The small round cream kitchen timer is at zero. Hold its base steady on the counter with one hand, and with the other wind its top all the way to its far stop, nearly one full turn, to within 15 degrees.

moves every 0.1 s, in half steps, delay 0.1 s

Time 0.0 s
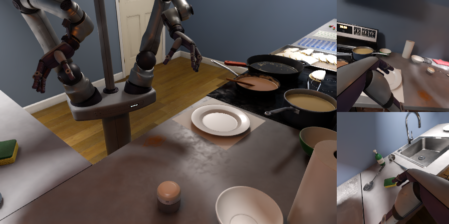C531 R402591449522561424404525492106t516488636i528615637m505616638r482616634 L511591494470570435410502544106t517512636i528385637m506384638r482384634

hold
Lm500501500
Lm500519500r501510502
Lm500542495r504541499
Lm500564476r506569479
Li500501500m500559461r505569459
Lr503542463
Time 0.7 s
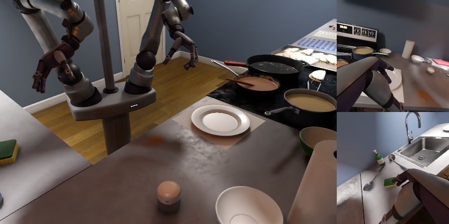C531 R402591449522561424403525492106t516488636i528615637m506616638r482616634 L511592494470570435410502544079t516512636i528385637m506449617r488451617

hold
Lr500505490
Lr500503492
Rm500498500 Lr500502493
Rm500480500r501490502
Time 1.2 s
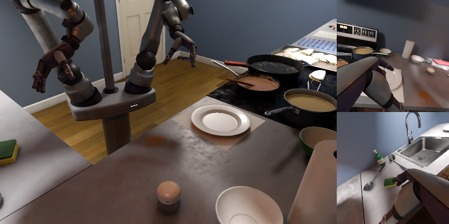C531 R402591449522561424403525492106t516488636i528615637m506616638r482616634 L511592494470570435410502544071t517512636i528386637m505463599r489469591

Rm500458495r504459498
Rm500436476r506431479
Rm500441461r505432459
Rm500464467r503459464
Rr501483474
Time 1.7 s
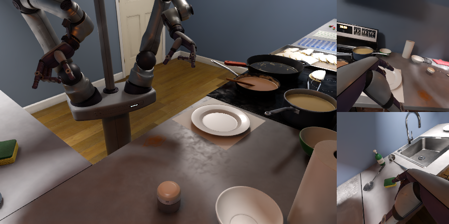C531 R402591449522561424403525492073t517488636i528615637m505540604r489537601 L511592494470570435410502544071t517512636i528386637m505463599r489469588

Rm500497494r500494487
Ri500499500 Lt500499501i500501501
R504500497 L501500496t500499500i500500501
R510498490500498500500t500501500 L502500487498502498500i500501501
R520496480502494498500 L501498475496502499500
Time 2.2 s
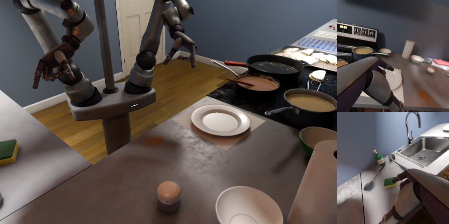C531 R403590448522561424404525492071t517488636i528614637m506537599r489531589 L512592493470570435411503545071t517512636i528387638m505463599r489469588

R530494469504492497500t500503501i500499501 L503498463494502499500t500498501
R543494459504488497500t500501501 L503498446491504498500t500496502i500502501m500501499
R553494450502486498500t500502501i500498501 L503500434487506497500t500492502i500507502m500502496r500501497
R562496443502482498500i500498500 L503502426485508499500t500499500i500501500m500500499r500501500
R567498437502480498500t500502500i500499500 L504504422485510499500t500491502i500510502m500501498r500501498
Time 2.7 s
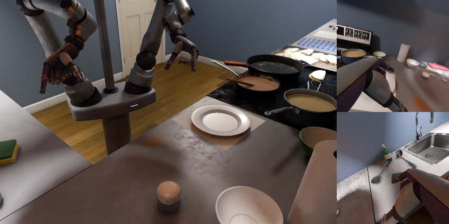C531 R416589436533563429406528481067t517491637i528612638m505537599r489531589 L512591477467564430413509549061t517505638i528392639m506464597r489470587

R568500433502478498500t500503500i500499500 L505506415485510499500t500502499i500499499m500499502r500499502
R570502433500478500500t500509502i500493502m500499498r500499498 L505508415486510501500t500496501i500502501m500500501r500499500
R570506433498478500500t500502500i500497500m500499500r500500499 L503510416486512503500t500486501i499511501m500501497r500500497
R572510434498476500500t500507501i500493501m500499499r500500499 L503514414488514502500t500499500i500501500m500500501r500500501
R563512440498476502500t500516502i499484502m500499496r500499496 L504514422488512502500t500491501i500509501m500501498r500501498
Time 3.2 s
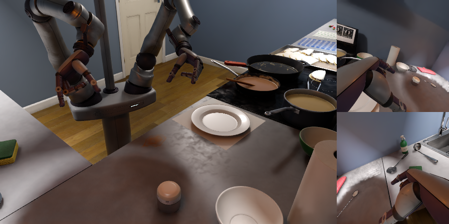C531 R436591418546564438412528463057t517497637i528606639m506536598r489531587 L512595454458555428419514558046t517495639i527401641m506465596r489470586

R560514445496478503500t500499500i500500499m500501501r500500501 L504516428491512504500t500509498i501491498m500499503r500500503
R555516450496480503500t500507500i500493500m500500499r500500498 L503516434493512506500t500503499i501497499m500499501r500500501
R558522445495480503500t500492498i501507498m500501503r500501503 L502520428495514505500t500508498i501492498m500499502r500499502
R563526440493478504500t500508500i499492501m500500499r500500499 L500526420495514505500t500502500i500499500
R567532439493476504500t500493499i501506499m500501502r500500502 L500532418495514505500t500483501i499516501m500501497r500500497
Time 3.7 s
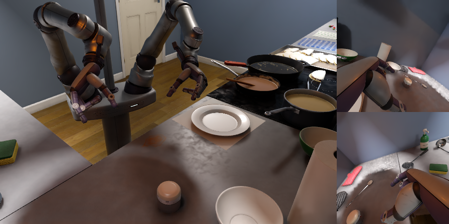C531 R451596404555564446419524446049t517503638i527600639m506536597r489530587 L511600436447548430426515566057t517502637i528394639m505464598r489469588

R566534442493476506500 L498536421497514505500t500500499i500500499m500500501r500500501
R566536442491476506500 L497538423498514502500t500497500i500502500m500501500r500501500
R564542442491478506500 L495542425500514502500t501485499i499516499m500501497r500501497
R557542450491480504500 L494542432500512502500t500506499i500497499m500499501r500500501
R554542452489482504500 L493542436500508502500r500499501
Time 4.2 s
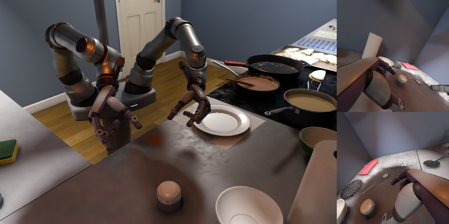C531 R471608387563564455433514427057t517498637i527605638m506537599r489530588 L509612413435546440437512577035t517488638i526409640m506465596r489470586

R543534461489484504500 L492534449500506500500
R537532470491488504500 L494530460502504500500
R524522479494492501500 L496520472502502500500
R516514487496496501500 L498512482
L498506492500500500500
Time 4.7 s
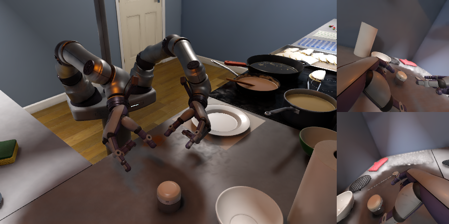C531 R479615380565563458441508420057t517498637i527605638m506537599r489530588 L508619404433547443440511579057t517503637i527395638m505463599r489469588

R502502500
hold
hold
R505506495499498496500
R514512487496498493500
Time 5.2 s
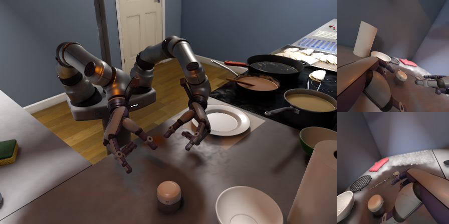C531 R480615379566562458441507419057t517498637i527605638m506537599r489530588 L508620403433547443440511579057t517503637i527395638m506463599r489469588

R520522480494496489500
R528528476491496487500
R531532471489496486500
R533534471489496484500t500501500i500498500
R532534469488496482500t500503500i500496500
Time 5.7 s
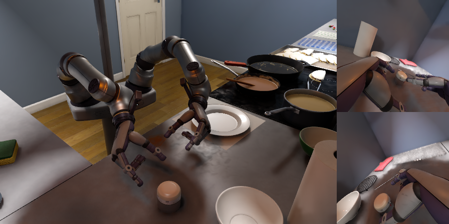C531 R488623372574550456445507417056t517498637i527604638m505537599r489530588 L508620403433547443440511579057t517503637i527395638m505463599r489469588

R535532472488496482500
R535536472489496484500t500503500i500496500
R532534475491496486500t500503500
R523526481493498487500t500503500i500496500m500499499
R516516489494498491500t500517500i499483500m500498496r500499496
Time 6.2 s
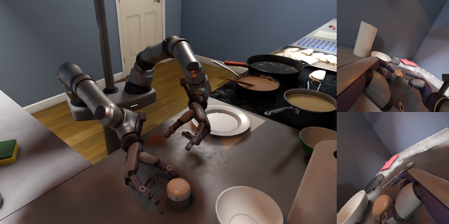C531 R496631366582536455449508414049t517502637i527599638m505537599r489530588 L508620403433547443440511579057t517503637i527395638m505463599r489469588

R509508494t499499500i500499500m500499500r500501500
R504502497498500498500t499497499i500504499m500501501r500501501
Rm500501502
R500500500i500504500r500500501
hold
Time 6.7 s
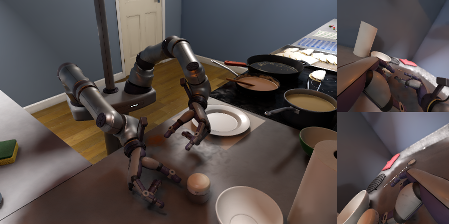C531 R498632365583532455450507414047t516503637i527598638m506536598r489531588 L508620403433547443440511579057t517503637i527395638m505463599r489469588

hold
R485492507504500501500t500498500i500502500
R468484515507498505500t501494500i501506500
R458474523509498506500
R456472525512498508500t500496500 L500500500
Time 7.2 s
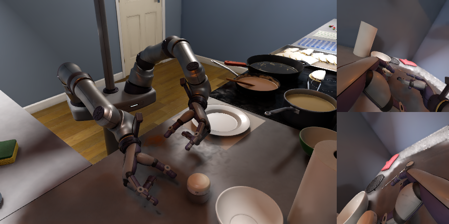C531 R492629368583536457451509414055t517498637i527604638m506536598r489531588 L508620403433547443440511579057t517503637i527395638m505463599r489469588

R462466522509496506500
R470472514507496507500
R484482509
R495494503502500502500
hold
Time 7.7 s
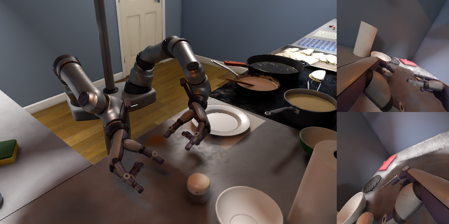C531 R486623371582542460452512413057t516497637i527605638m506536598r489531588 L508620403433547443440511579057t517503637i527395638m506463599r489469588

hold
hold
Lt511492502i501490498m500497507r500500502
Lt542467498i503470489m500472533r499489523
Lt560436481i505457478m500412539r496446547
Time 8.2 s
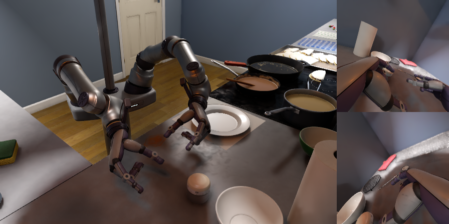C531 R486623371582542460452512413057t516497637i527605638m506536598r489531588 L507620403433547443440511579057t532494639i529383635m506458611r489468594

Lt545413459i505460472m500381509r491397533
Lt518431461i503475479m500401481r490388496
Lt499460475i502486484m500448472r492420469
Lt495487492i501493491m500480481
Lt496496499m500490489r498487486
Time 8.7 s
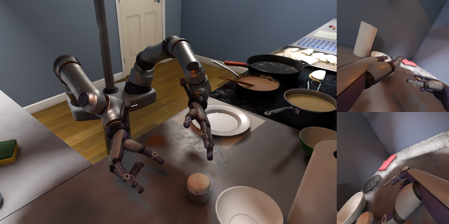C531 R486623371582542460452512413057t516497637i527605638m506536598r489531588 L507620403433547443440511579053t578405596i534340604m506332613r478341607

Lt498498499
hold
Rt511508502i501510497m500504508r500500502
Rt542532498i503525491m500527533r499511522
Rt560564481i505544476m500588540r496554547
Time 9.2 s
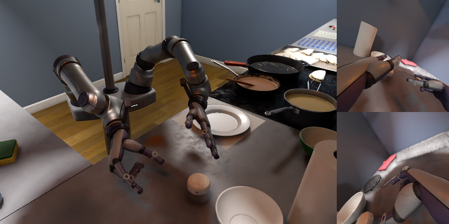C531 R486623371582542460452512413056t532506638i528615635m506542611r489532594 L507620403433547443440511579055t576404596i534339602m505327607r477337602

Rt545587459i505543470m500619509r491603533
Rt519569461i503528477m500600481r490612496
Rt499540474i502515484m500552472r493576475
Rt496513491m500520481r497533477
Rt496504499m500510489r498514485
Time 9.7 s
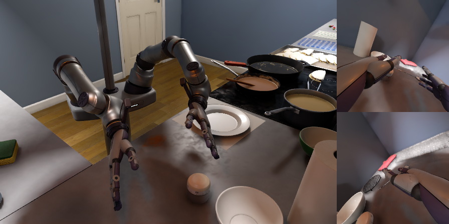C531 R486623371582542460452512413053t578594596i534661603m505668614r478656611 L507620403433547443440511579055t576404596i534339602m506327607r477337602

Rt498502500
R500500502
R503500505500498498500t500501499 L500500500500500502500
R509498513500494498500 L498502502501500506500
R515498522500490498500 L497504505502498510500
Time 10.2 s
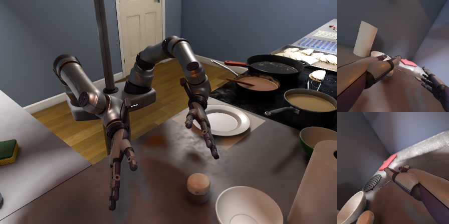C531 R487623373583541462454513412055t576596596i534662602m506673607r477663602 L507620404432546443440510580055t576404596i534339602m505327607r477337602

R519498531499488494500 L497504505503498514500
R524500540498484492500 L495504505503498516500
R528502545498482492500 L493506507504496520500
R528500549498480490500 L494504509506496521500
R531500551498478490500 L494506509506496519500
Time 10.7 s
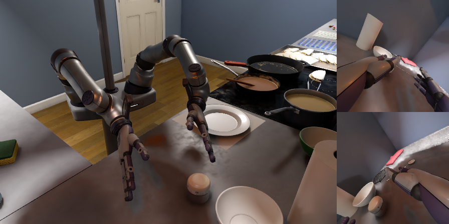C531 R494623384590535475469514406055t576596595i534662602m506673607r477663602 L506621405427536442437496578055t576404596i534339602m506327607r477337602

R530500549500478490500 L491506508506496519500
R531500551500478488500 L493506506506496519500
R530500549502478487500 L500508498503496516500
R530502547502478489500 L505508487502498512500
R532504534502480491500 L511508475
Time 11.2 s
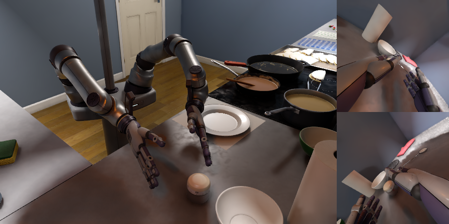C531 R503622398597524494490516402055t576596595i534662602m505673607r477663602 L505622405424527441436483575055t576404596i534338602m505327607r477337602

R530506518502484491500 L512508467
R533510491 L511510463
R534510465500498498500 L507508464
R535510462 L503504467
R532506469 L496504472
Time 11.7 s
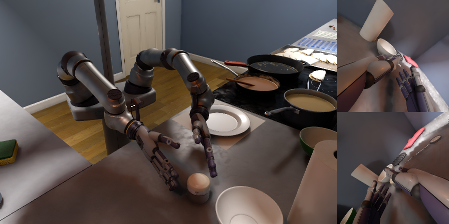C531 R512625396598521503499518402055t576596595i534662602m505673607r477663602 L507624396424527442436482575055t576404596i534338602m506327607r477337602

R527502482 L496504480
R519500494 L496502489
R510498498 L497498495
hold
hold
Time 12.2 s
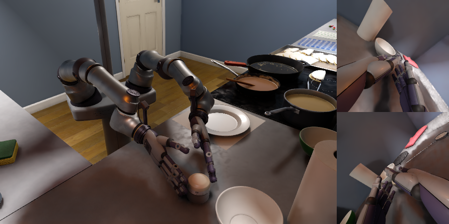C531 R517625394598521502498518402055t576596595i534662602m505673607r477663602 L506625393424527441436483575055t576404596i534338602m505327607r477337602

Ri500498503m500498503r500498503 Li500502503m500502503r500502503
Ri499492509m500492510r501492509 Li499507509m500508510r501508509
Ri499489512m500488513r501489512 Li499511512m500512513r501511513
Ri499489511m500489512r501489512 Li499510510m500511512r501512512
Ri499494506m500502497r501494506 Li499509508m500497497r501505505
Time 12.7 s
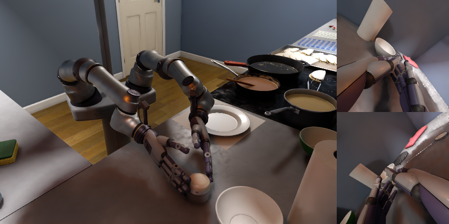C531 R516625393598520501498517402045t576596595i533651613m505665617r479653614 L507625393424527441436483575045t576404596i533349614m506335617r479347615

Ri500499501m500500499r500500501 Lr500504504
Rt499501500i500498502m500497503r500498501 Li500501501m500502502r500499500
Rt497502499i499494505m500491509r501493506 Lt498498499i499506505m500509509r501505504
Rt496503499i499489509m500487512r501487510 Lt497498499i499511508m500514513r501510507
Ri499490508m500486512r501488509 Lt496497499i498514510m500517515r501514509
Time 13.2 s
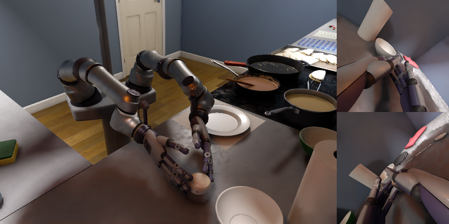C531 R516625393598521501497517402040t574598595i532645619m506663619r479649618 L507625393424527441435483574042t575403595i532356620m505334616r479352619

Rt496503499i498486509m500486511r501486509 Lt496497499i499509506m500515513r501509506
Rt503498501i501507495m500497503r500503498 Lt503502501i501491493m500509508r499493495
Rt504497501m500498502r499506496 Lm500509507
Rm500498502r499507495 Lm500510508r499489492
Rm500494504r500503497 Lt501501500m500511509r500497498
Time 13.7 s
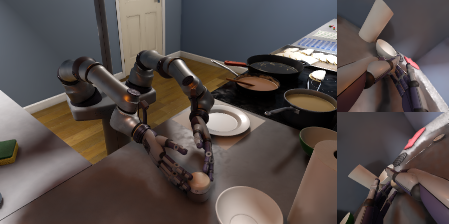C531 R516625393598521500496517402039t574597595i532645620m505661621r479648619 L508625393425528439434483573039t575403595i532356619m505339620r479353620

Rm500492506 Lm500511509
Rm500491507 Li500499500m500511509r500502501
Rm500490509r500499501 Lm500511509
Rm500489509 Lm500511509
Rm500488510r500498502 L488502500m500511509
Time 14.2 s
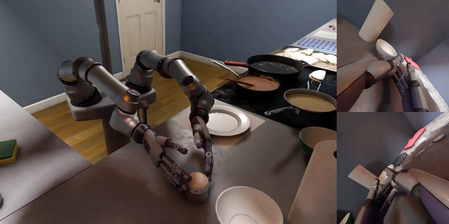C531 R516625393598521499496517402041t575597595i532646618m505661620r479650617 L508625393425528439434483573040t575404595i532353618m505342623r479353619

R507500507i500501499m500496504r500499500 Li500499499m500509507r500498499
R504502511i500502498m500495504 L483502506
R500502518m500494505r500499500 L478502515
R491502528m500492507r500498502 L472500524i500499499
R483502538m500491508 L468502531
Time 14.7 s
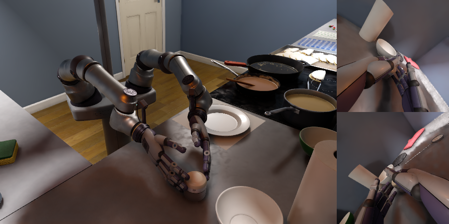C531 R514625395598521499496517402043t575597595i532648617m506663619r479651616 L506625396426528439434483573040t576404595i532352617m506342624r479351618

R478502543m500490509r500498503 L463502538m500508506
R477502546m500489509r500497503 L461502541
R475502550m500489510 L459502541
R474504550m500488510 L459502541
R472504553r500498502 L460502543
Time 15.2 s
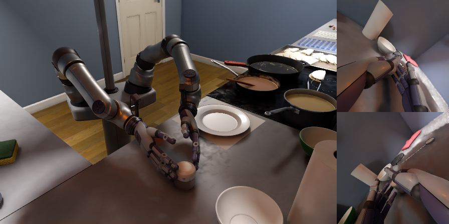C531 R506625406598521499495517402041t575597595i532648617m505660622r479649618 L498625407426528439434483573041t576404595i532352617m505341623r479351618

R472504555m500488509r500498502 L458502543
R472504555 L458502545
R474504552 L460502543
R478504551m500489508 L461504541m500510508
R479504547 L463504538
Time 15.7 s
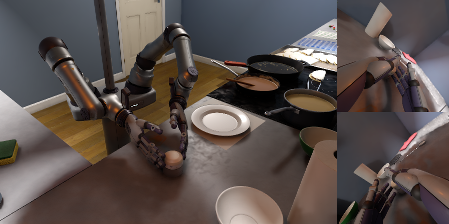C531 R498625418598521499496517402041t575597595i532648617m505659623r479648619 L490624418426528439434483573041t576404595i532352617m505341623r479351618

R485504538r500500499 L468504531500506502500
R493504526 L473504520
R499502516m500489508r500501499 L482504510m500511508
R504502511m500489509 L487504505
hold
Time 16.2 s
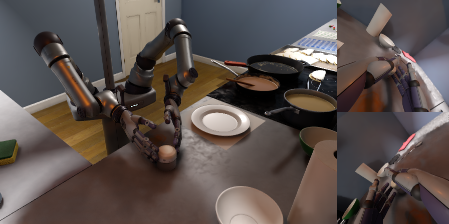C531 R494625422598520499496517402040t575597595i532648617m505659623r479649618 L486624423426528439433483573041t576404595i532352617m505341623r479351618

hold
R503504505i500502498m500491507r500503498 L492504502i500498498m500508506r500498498
R498502502500494502500i501507493m500499501r499508492 L499502504498508502500i501493493m500499500r499492492
R482494493499498515500i502512487m500508492r499513486 L522498510496512501500i502488487m500491491r499487486
R465484481497502527500i501511487m500512487r499511487 L549492512492514500500i501489487m500487486r499489486
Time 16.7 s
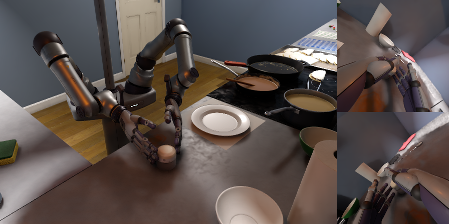C531 R493625422597523500496516401043t575597595i533653612m506659623r478655613 L487624423424527440435484574043t576404595i533347612m506341623r478346613

R456478472494504532500m500513486 L567490507491512498500m500488486
R455480468494506532500m500508490 L569492498493512495500m500493491
R457480468496506529500 L567492490492510491500
R460480465496504529500 L566494484492508489500
R464480464496502531500 L563494477491510487500
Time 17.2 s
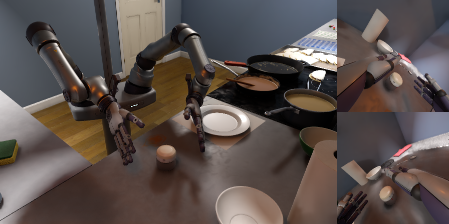C531 R480620413586551494487509401055t575597595i534662601m505673607r477663602 L506622423420527447444494583055t576404595i534338601m505327607r477336602

R468480464499500533500 L561494471491510486500
R477480468499496535500 L556496466492510481500
R489482476501494533500 L544496465494512479500
R503486487502490528500 L525494464496512478500
R513492495503488524500 L508494468498510478500
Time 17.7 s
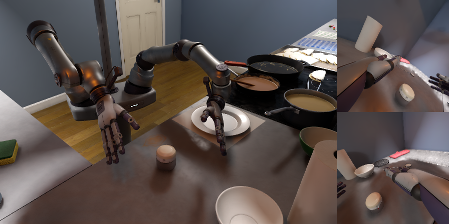C531 R475616406566575497490506401055t575597595i534662601m506673607r477663602 L519621415419539455455508589055t576404595i534338601m505327607r477336602

R516496501504490518500 L495496476501506484500
R513498505502494512500 L493496487502504489500
R507498505
L498500498500500498500
R500500500 L500498500
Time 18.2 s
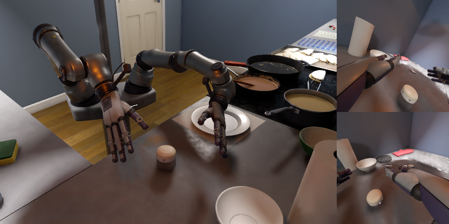C531 R477616406559581502495507400055t575597595i534662601m506673607r477663602 L518621411422547459459511591055t576404595i534338601m506327607r477336602

hold
hold
hold
Lt502503502i500502503m500501501
Lt507521513i498512514m500518518r501507509
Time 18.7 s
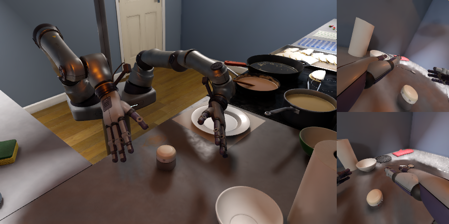C531 R477616406559581502494507400055t575597595i534662601m505673607r477663602 L518621411422547459459511590055t576404596i534338602m505327607r477336602

Lt497555533i497526525m500575535r505548532
Lt464585540i496535528m500614513r510604521
Lt442583527i496533521m500608478r510614487
Lt448553510i497523512m500565459r507583456
Lt473529497
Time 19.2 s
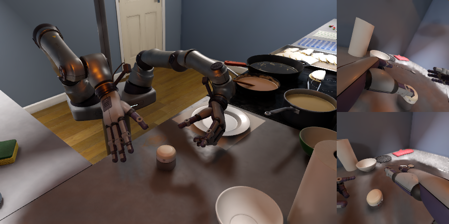C531 R477616406559581502494507400055t575597595i534662601m505673607r477663602 L518621411422547459459511590065t530500639i529381636m505456612r489459609

Lt491513497m500508487
Lt493507498m500503495r500502492
Rt502497502i500498503m500499501 Lr500501496
Rt507479513i498488514m500481519r501493508
Rt497445533i497474525m500424535r505452532
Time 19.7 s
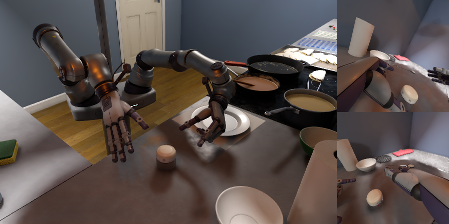C531 R477616406559581502494507400056t578591599i533659606m505669612r478662604 L518621411422547459459511590072t517513636i528385637m506464599r489469588

Rt464415540i496465528m500386512r510396521
Rt442416527i496467521m500392477r510386487
Rt449447510i498476512m500435459r507419461
Rt473470497
Rt492487497m500493488
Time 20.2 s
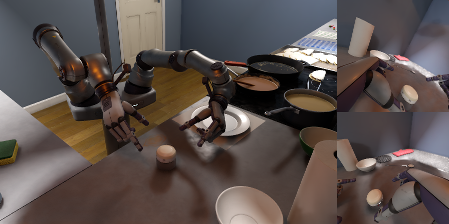C531 R477616406559581502494507400067t524494638i528615637m505539604r489535599 L518621411422547459459511590072t517513636i528385637m506464599r489470588

Rt493494498m500498495r500496491
Rt494498499m500499497r500497492
hold
hold
Rr500500499
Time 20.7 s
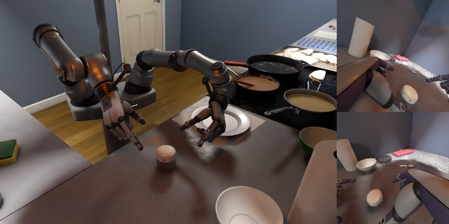C531 R477616406559581502494507400071t517487635i528614637m506536599r489530589 L518621411422547459459511590072t517513636i528385637m506464599r489470588

hold
hold
hold
hold
hold
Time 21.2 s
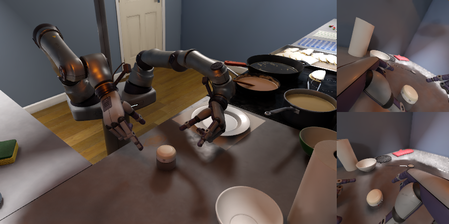C531 R477616406559581502494507400072t517487635i528614637m506536599r489530588 L518621411422547459459511590072t517513636i528385637m505464599r489470588

hold
hold
hold
hold
hold
